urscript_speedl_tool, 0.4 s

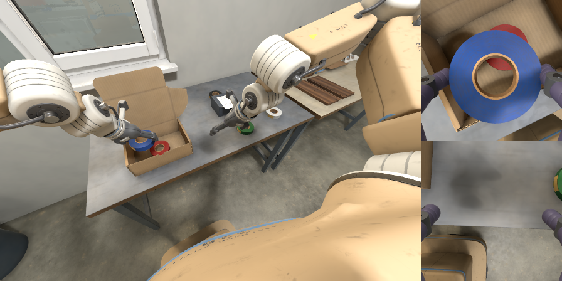R 60 380 379, -23 87 44, 89 0 46, 103, tips 0 -60 146, 0 59 147. L -255 391 332, -3 87 49, 100 1 4, 81, tips 0 53 146, 0 -45 145. Base. Head -27 50. Camera 536, 0 77 64, 100 0 0

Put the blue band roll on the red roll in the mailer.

speedl(in_tool([0.001, 0.000, 0.001, 0.00, 0.00, 0.01]), a=5) # right
rq_move(47) # right
set_thumb([0.000, 0.000, 0.000]) # right
set_index([0.000, 0.000, 0.000]) # right
speedl(in_tool([0.062, 0.061, 0.078, -0.07, 0.00, 0.11]), a=5) # left
rq_move(121) # left
set_thumb([0.000, 0.000, 0.000]) # left
set_index([0.000, 0.000, 0.000]) # left
set_base([0.000, 0.000, 0.000])
set_head([0.00, 0.00])
